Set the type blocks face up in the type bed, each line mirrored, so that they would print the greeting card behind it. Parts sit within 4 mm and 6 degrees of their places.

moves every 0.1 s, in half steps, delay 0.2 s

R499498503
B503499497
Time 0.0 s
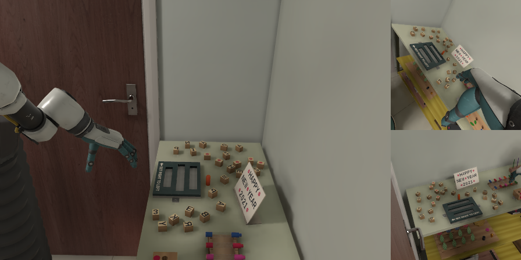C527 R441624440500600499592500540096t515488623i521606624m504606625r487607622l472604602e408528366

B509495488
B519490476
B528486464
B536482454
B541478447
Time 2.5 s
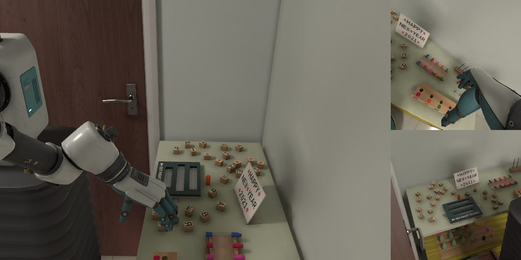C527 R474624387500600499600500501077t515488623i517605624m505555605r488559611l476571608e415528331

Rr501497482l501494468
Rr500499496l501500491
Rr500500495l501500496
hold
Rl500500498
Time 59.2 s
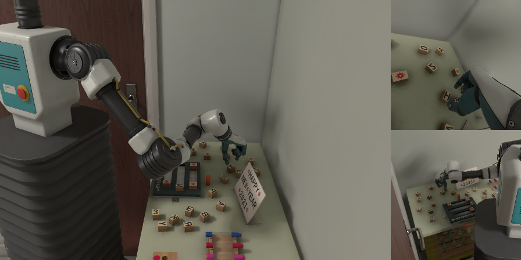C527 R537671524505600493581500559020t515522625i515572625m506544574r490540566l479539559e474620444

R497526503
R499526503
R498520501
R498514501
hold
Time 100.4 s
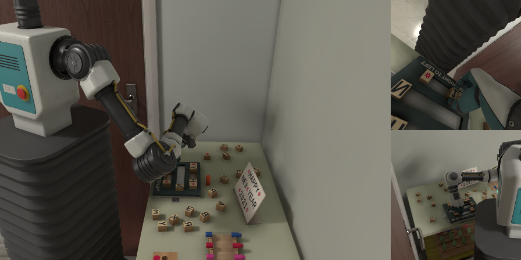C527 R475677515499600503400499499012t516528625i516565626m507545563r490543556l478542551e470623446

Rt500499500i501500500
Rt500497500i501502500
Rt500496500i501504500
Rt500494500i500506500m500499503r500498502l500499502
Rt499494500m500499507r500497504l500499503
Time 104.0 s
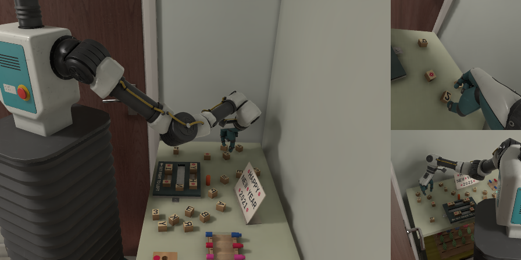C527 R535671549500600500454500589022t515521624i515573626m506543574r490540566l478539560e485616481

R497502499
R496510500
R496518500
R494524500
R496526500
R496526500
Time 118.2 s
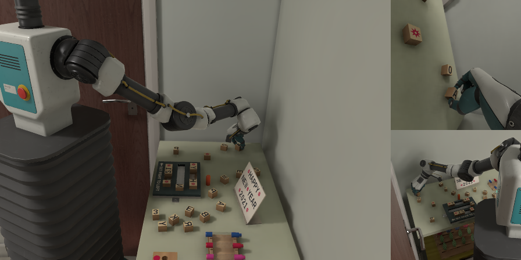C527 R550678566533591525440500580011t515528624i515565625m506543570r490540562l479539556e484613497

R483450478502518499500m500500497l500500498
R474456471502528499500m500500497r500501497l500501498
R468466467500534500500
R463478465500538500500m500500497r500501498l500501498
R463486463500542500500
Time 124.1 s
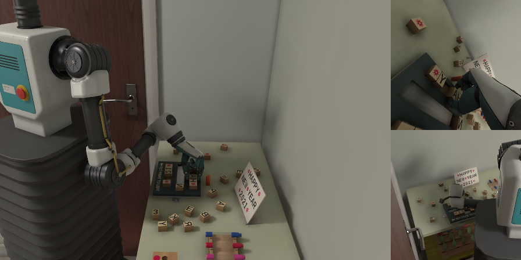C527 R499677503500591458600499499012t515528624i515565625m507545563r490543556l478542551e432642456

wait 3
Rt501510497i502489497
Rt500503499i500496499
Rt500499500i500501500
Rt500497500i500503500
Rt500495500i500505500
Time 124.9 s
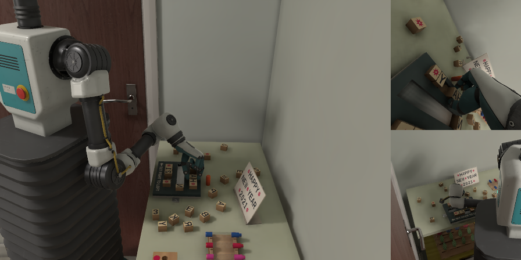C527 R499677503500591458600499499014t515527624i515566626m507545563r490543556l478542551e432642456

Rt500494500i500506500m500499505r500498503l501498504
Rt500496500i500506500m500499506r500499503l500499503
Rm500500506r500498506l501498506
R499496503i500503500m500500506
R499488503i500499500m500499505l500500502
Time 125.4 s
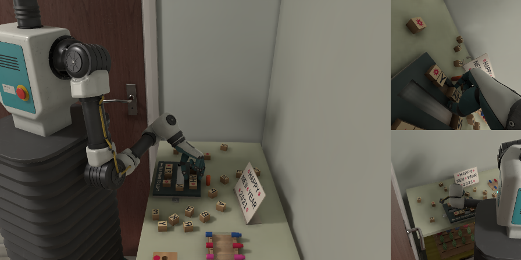C527 R499677503500591458600500499022t514521624i515573625m507544568r490542560l478540554e432642456

R501476502m500499504r500500502l500500502
R503456501499502498500r500500502
R512440504502506499500i500499500l501499503
R543442512512522498500r500500502l501500502
R580456519523540498500
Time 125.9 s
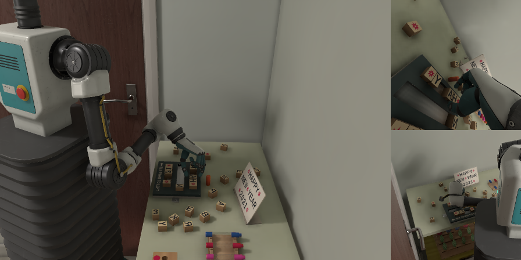C527 R500671503500591458600499497022t515521624i515573625m507543574r490541564l478539558e434642457

R607474524528554496500
R617486527531560493500r500499501
R617494529530562489500
R616496530530562484500
R614494530528562479500
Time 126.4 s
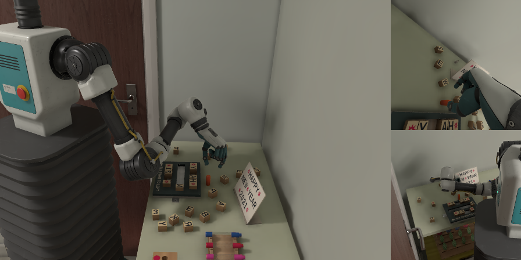C527 R524665509491598482590500457022t515521624i515572625m507543574r490540566l479539560e462634463

R613496528526562478500
R609498528523560475500
R604502527521556475500
R584512524515544477500
R558522519511532483500
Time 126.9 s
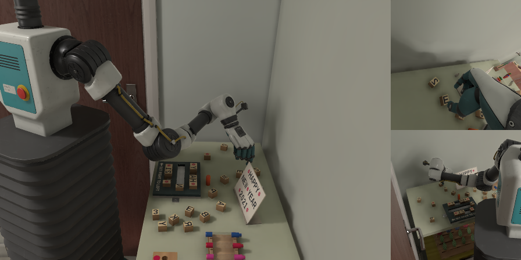C527 R552665517506600504557500418022t515521624i515572625m507543574r490540566l479539560e474627481

R529526510504518488500
R510520505502508493500
R500510500
hold
hold
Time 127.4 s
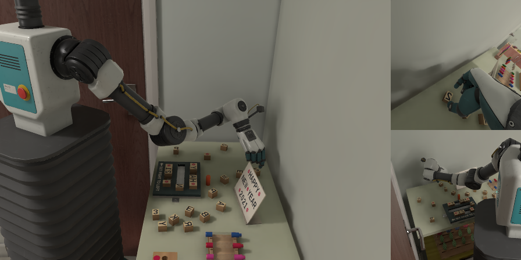C527 R561671519515599507544500410022t515521624i515572625m507543574r490540566l479539560e476623491

R496498500
hold
hold
R495496498
hold
hold
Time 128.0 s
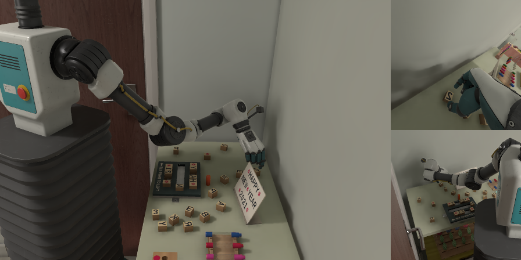C527 R560671519515599507544500410022t515521624i515572625m507543574r490540566l479539560e476623491

hold
R499502498
R502508499
R502516499500502500500
R502522499
R500526500
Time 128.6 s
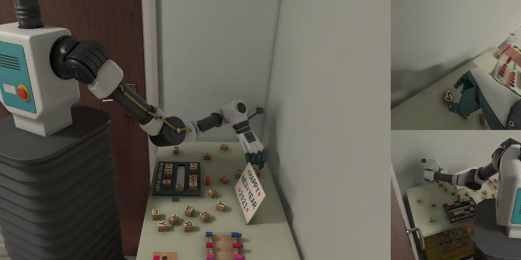C527 R561672519515599507544500410022t515521624i515572625m507543574r490540566l479539560e476623492

R497526499
R497520499
R497512499
hold
hold
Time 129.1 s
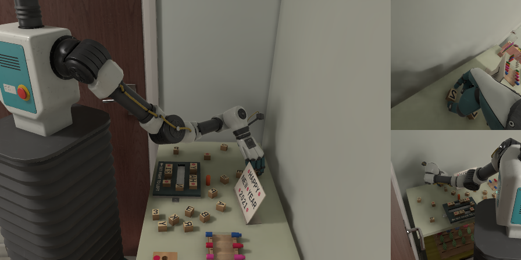C527 R561679519515599507543500410022t515521624i515572625m507543574r490540566l479539560e475623494

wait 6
Rt501505500i500495500
R499494498
Ri500495500
Rt500504500i500495500
Ri500495500
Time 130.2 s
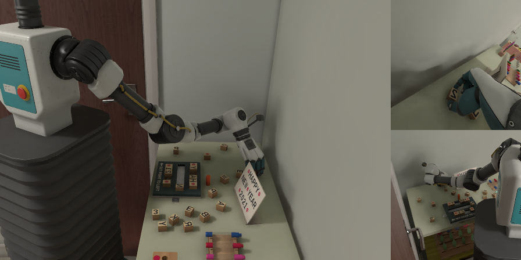C527 R561679519515599507543500410016t515525624i515568626m507543574r490540566l479539560e475623494

Rt500504500i500497500
Rt500504499i500495498r500500499
Rt500509498i501490497m500500497r500500497l500500497
Rt501514496i502485495
Ri502487496m500500497r500500497l501500497
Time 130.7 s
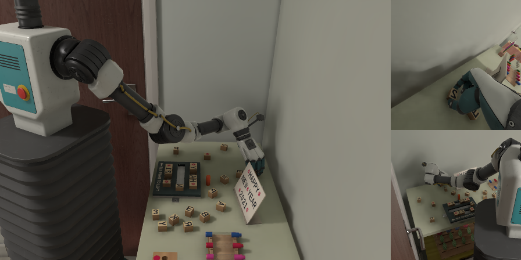C527 R561679519515599507543500410013t515527624i515565625m507543573r490540565l479539559e475623494

R496492500t501515496i502486496m500500497r500500497l501501497
R496484500t501514496m500500497
R496468500m500500497r500500497l500500498
R495448498500498500500m500500497r500501497l500500498
R483436494500494500500
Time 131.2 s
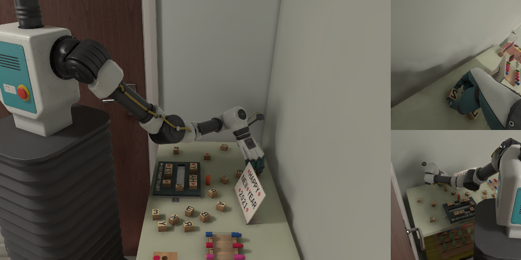C527 R561677519515599507543500410011t515528624i515565625m507544568r490540561l479540555e475623493

R464434488500488500500m500500497r500501497l500501498
R439444484500478500500
R420458479500472500500
R404474476500466500500m500501498r500501499l500501499
R392484474500460500500
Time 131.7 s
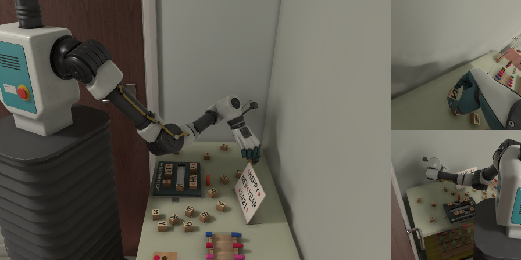C527 R551664517514599509554500416011t515528624i515565625m507544565r490541557l478541552e473628477

R385494472500458500500
R381498474501456502500r500501499l500500499
R381498474501456502500
R384498475501456502500
R384498475500458500500
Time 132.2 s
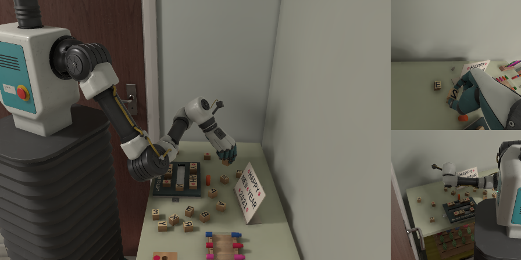C527 R525662510511599513580499440012t515528624i515565625m507545563r490542556l478542551e462630449

R384500475500458500500
R383500478501458502500
R383498478501456502500
R385500479500458500500
R389504477500458500500
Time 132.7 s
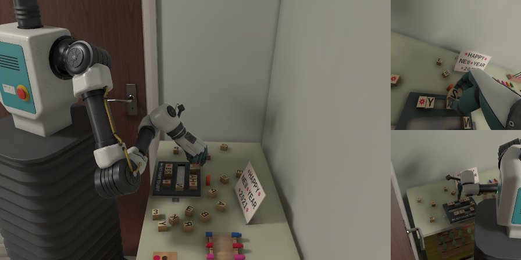C527 R496662504505599516596500471012t515528624i515565625m507545563r490542556l478542551e441629429

R406512482500464500500
R427522487500472500500
R452528492500482500500
R473528497
R490520502
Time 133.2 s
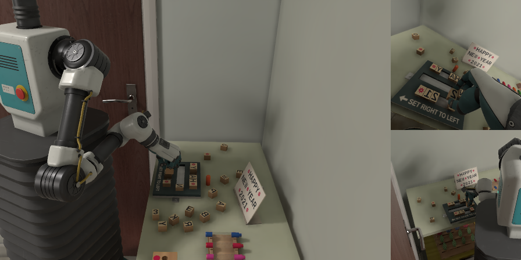C527 R476666499501599517600500498012t515528624i515565625m507545563r490542556l478542551e409625423

hold
hold
hold
R497498503500498500500
hold
R500498504501498497500
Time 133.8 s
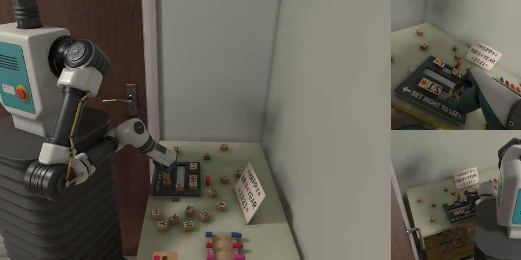C527 R475669499500599517600500499012t515528624i515565625m507545563r490542556l478542551e406624423

R502496506502498493500
R502498506
R500500506500500494500
R500504504
R499508503
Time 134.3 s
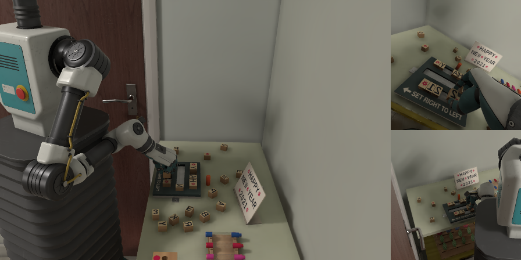C527 R475669499503598518600497501012t515528624i515565625m507545563r490542556l478542551e405624423

R499510503
R499512503
R499510503
R499510503
R499508503
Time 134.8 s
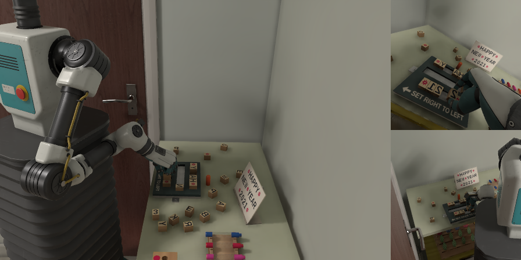C527 R475672499504598518600495500012t515528624i515565625m507545563r490542556l478542551e404624424

R499508503
R499508503
R499508503
R499506503
R499506503
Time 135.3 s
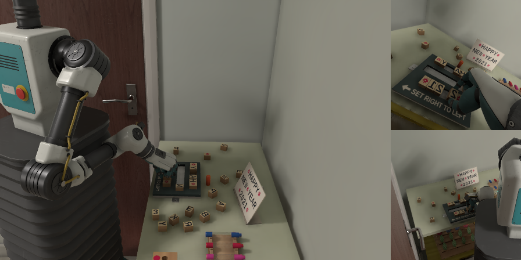C527 R475675499504598518600495500012t515528624i515565625m507545563r490542556l478542551e404624424

R498508501
R500510500
R500508500
hold
hold
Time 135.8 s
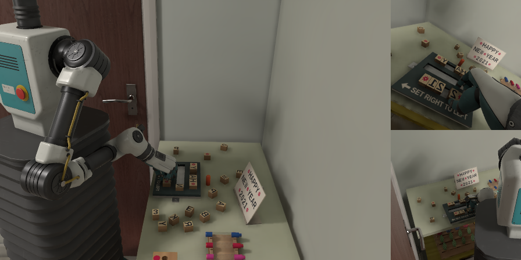C527 R475677499505598518600495500012t515528624i515565625m507545563r490542556l478542551e404624423

Rt500510497i502489497
Rt500503499i501496499
Rt500499500i500501500
Rt500497500i500503500
Rt500495500i500505500
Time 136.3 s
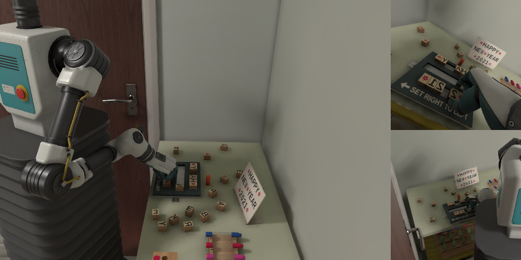C527 R475677499504598518600495500013t515527624i515566625m507545563r490542556l478542551e404624423

hold
hold
Rt500498500
R499496503
R499488503
R500478504m500499502r500499502l500499501
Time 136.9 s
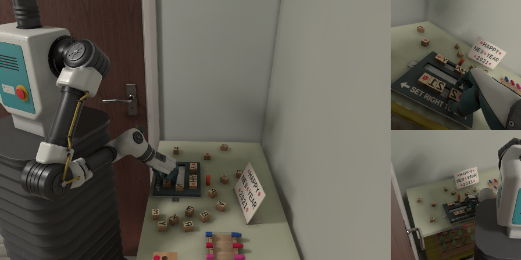C527 R475677499504598518600495500020t515522624i515571625m507545563r490542556l478542551e404624423

R506462511i500501500m500499506r500499504l500499504
R514452520503502501500r500497505l500499503
R536460544504508500500t500500501m499500506r500499506l501499505
R557478568507512502500m499500506l501500503
R573490586507514502500r500501503l500500503
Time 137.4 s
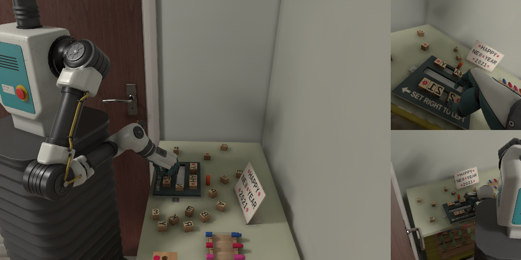C527 R477670501504598519600496500021t515522624i515572625m507543568r490540560l478540554e409627425

R577494591509514501500m500500502r500500502l500500502
R574496590509514501500m500500501r500500502
R574498590511516500500r500500502
R574498590511516500500m500500501l501499502
R574498590510516498500l501500501
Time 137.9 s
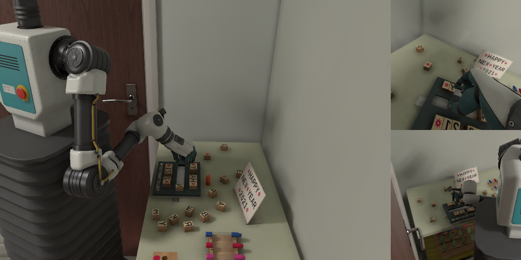C527 R494669521506597525599498488021t515522625i515572625m506543573r490540565l478540558e428640447

R574498590510514498500
R575498592510514498500l500500501
R577496591510514498500
R574496590510514498500
R573496586510514498500
